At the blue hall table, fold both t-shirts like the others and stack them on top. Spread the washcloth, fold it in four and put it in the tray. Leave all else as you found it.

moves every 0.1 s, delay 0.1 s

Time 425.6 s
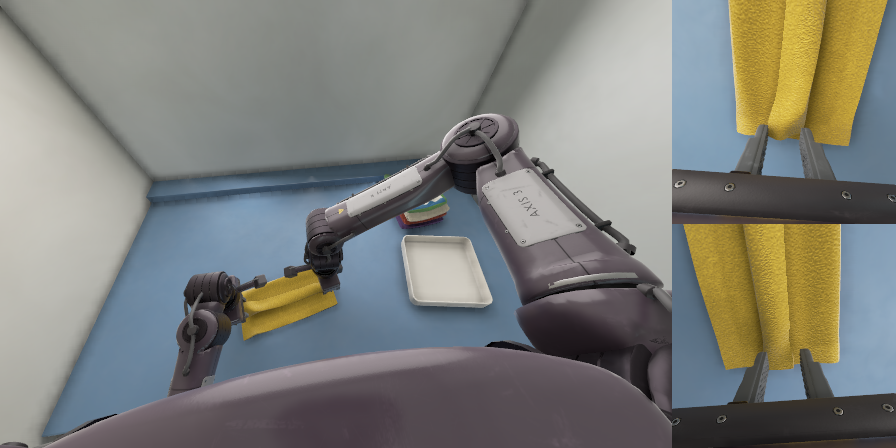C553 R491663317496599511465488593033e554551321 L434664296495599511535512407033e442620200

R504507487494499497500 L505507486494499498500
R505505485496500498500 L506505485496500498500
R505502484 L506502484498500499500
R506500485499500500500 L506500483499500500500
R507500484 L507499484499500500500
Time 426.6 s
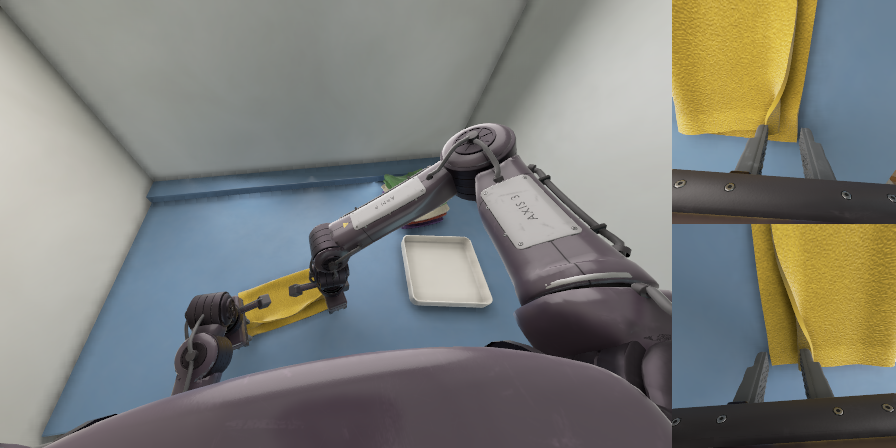C553 R497666303499600503464497593033e555555320 L440666281499600503536503407033e443614189

R503497491 L503497491
R503495494 L502495495
R502492497 L502492497
R501488498 L501488498
R501484498 L501485498
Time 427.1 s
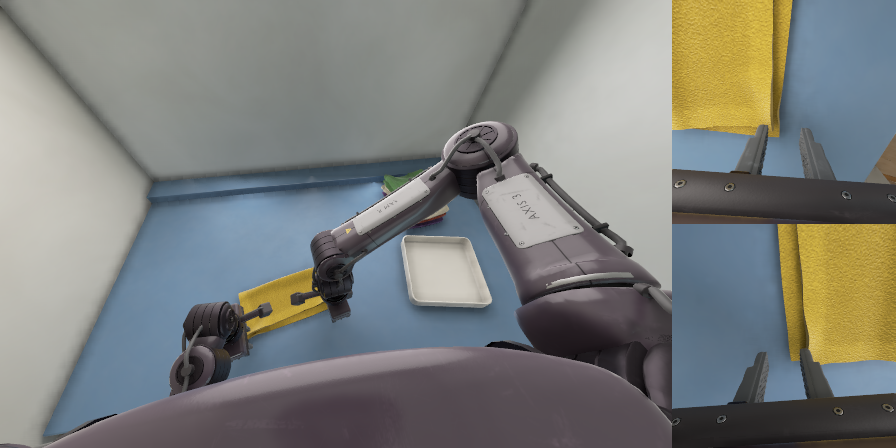C553 R498664298499600503464497593033e555553321 L442664277499600503536503407033e441612185

R501481499 L501482498e501503503
R501480499 L501480498e502503504
R500478499 L501477499e499503505
R500480499 L500479499
R501489499 L500489499
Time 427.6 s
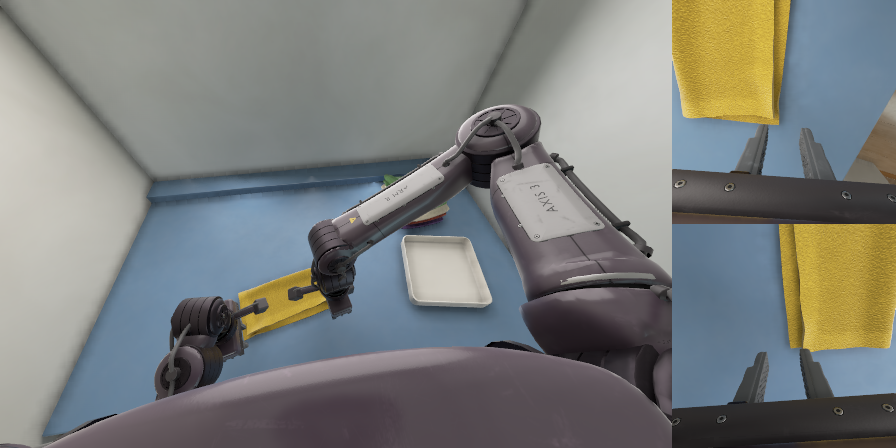C553 R498654298499600503464497593033e558547321 L442654276499600503536503407033e440612185

R501497499
hold
hold
B500500503
B500500514
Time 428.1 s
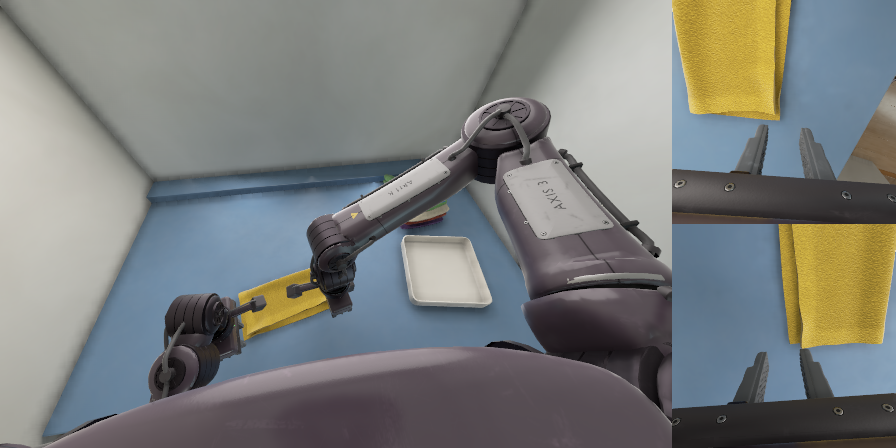C553 R499651298499600503464497593033e558545321 L442651276499600503536503407033e440612186

B500500531
B500500547
B500500558
B500500563
R500499499 B500500561
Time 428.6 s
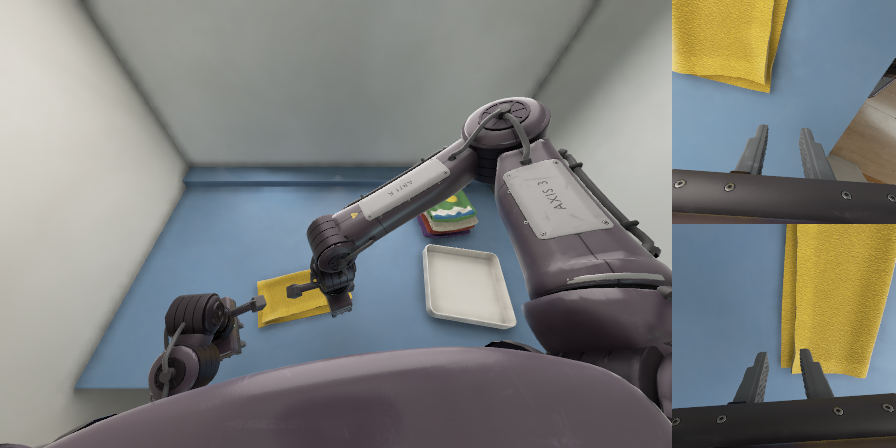C553 R499651298499600503464497593033e561545319 L442651276499600503536503407033e439612187

B500500552
B500500539
B500500522
hold
hold
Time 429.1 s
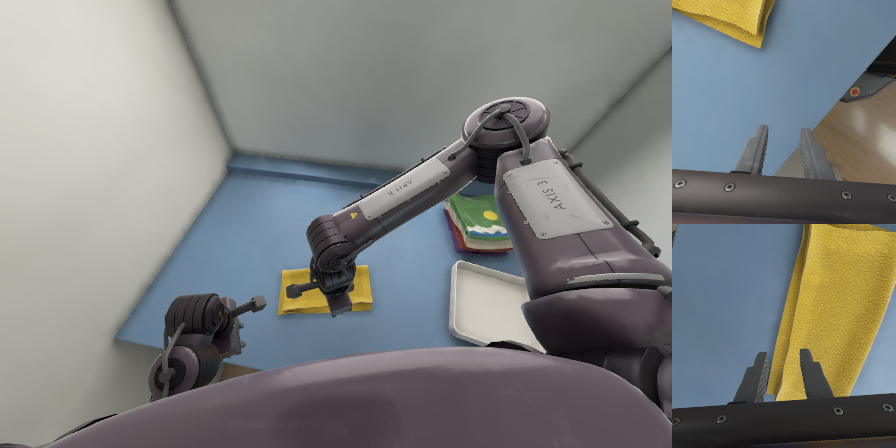C553 R499651298499600503464497593033e559545321 L442651276499600503536503407033e440612186

hold
hold
hold
R498498505500496500511 L503499500501506500511
R495497512500493500500 L505498501501513501500
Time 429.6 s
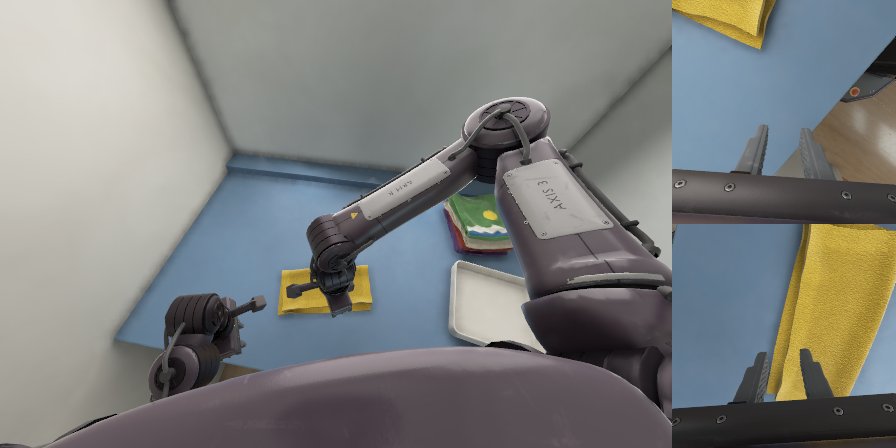C553 R498651298499600502463497593033e558545321 L442651276499600503535503406033e440612186

R494496514499491500500 L507498502501516501500
R494496513499491500500 L507498503501516501500
R493497513500491500500 L507498503501515501500
R493498513500491500500 L506499502501515501500
R493498512499491500500 L507499503501515501500
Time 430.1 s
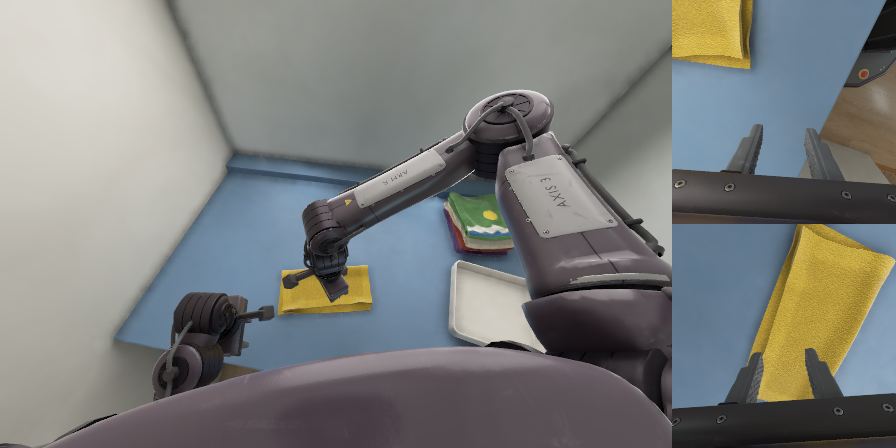C553 R495650306499600501448498586044e557543320 L445650278498600505506505400044e439613186

R493498511499492500500 L507499504501515501500
R493498511500492500500 L507499504501515501500
R493498511500491500500 L508499504502515501500
R493498510500491500500 L508499504502515501500
R493498509500491500500 L507499504501515501500
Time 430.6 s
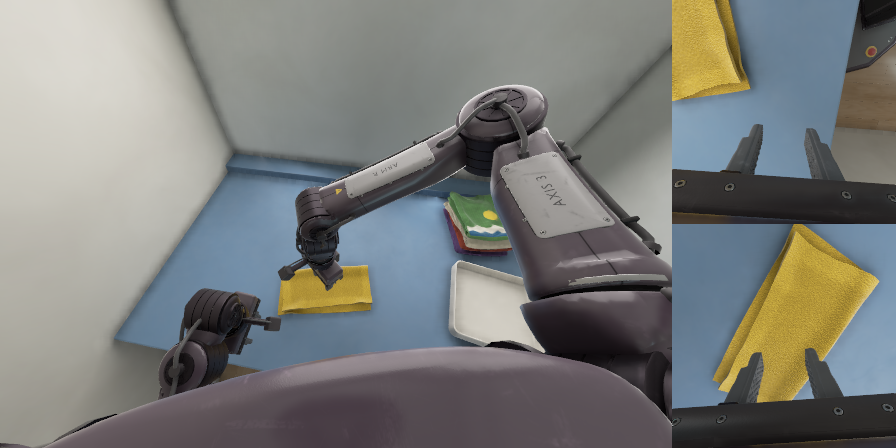C553 R490649313499600500435500576044e554542320 L449650281498600508477508403044e438614188

R493499509500491500500 L507499504501516501500
R492499509499492500500 L508499505501516501500
R492499508499492500500e489497499 L508500505501515501500
R492499508500491500500e487495498 L508500505501515501500
R492500507500491500500 L508499505501515501500
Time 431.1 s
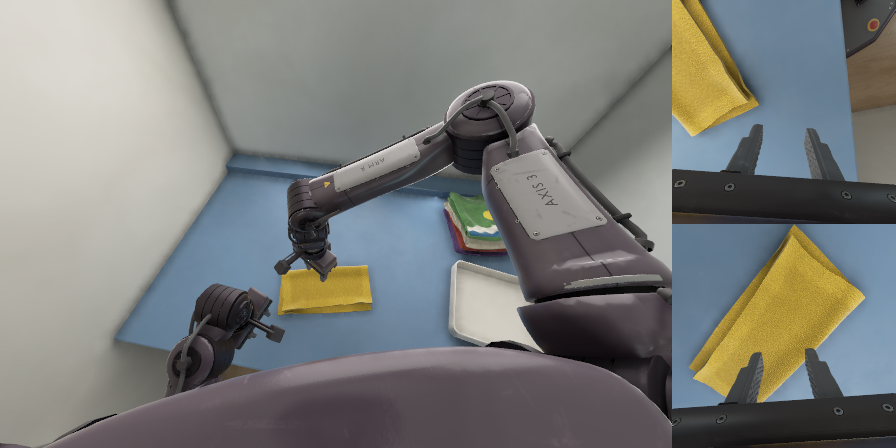C553 R486649318500600498423501564044e550541320 L453650284499599510450508414044e439615190

R492500505499491500500 L508499505501515501500
R492499505499490500500 L508500506501515502500
R491500505499489501500 L509501506502515502500
R491501505499489501500 L508501506502515502500
R491503505499488501500 L508502506501515502500
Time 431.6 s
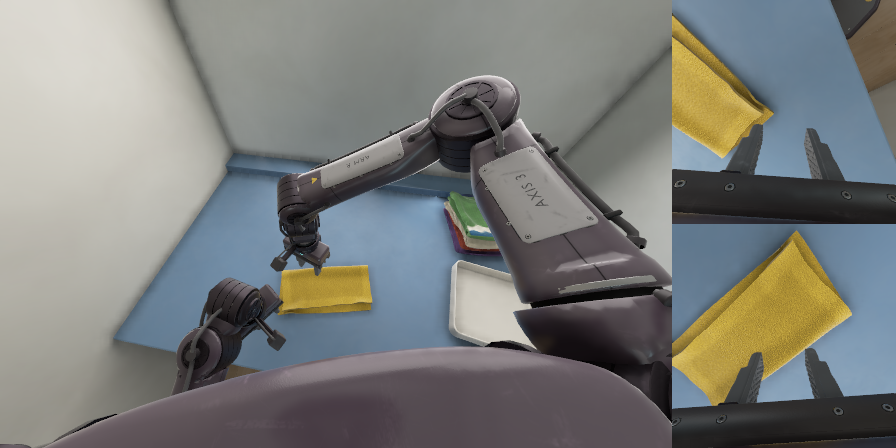C553 R481649321500600496412501548044e544539319 L457650287499599513427508432044e439617194

R490504504498488501500 L509503507501515503500
R490504504498488501500 L509504508502515503500
R490505503498488501500 L508504509502515502500
R490506503498488501500 L509505509501515502500
R490507502499488501500 L510506509501515502500
